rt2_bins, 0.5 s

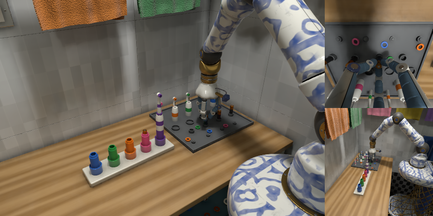R 534 -122 58, -1 -1 -100, 52 86 -1, 11, tips 0 -14 148, 11 6 148, -12 7 148. Base. Camera -53 477 567, 72 -48 -50, -56 -83 -2

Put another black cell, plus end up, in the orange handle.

0 128 128 135 128 128 128 255 128 136 124 118 123 122 138 123 122 128 128 128
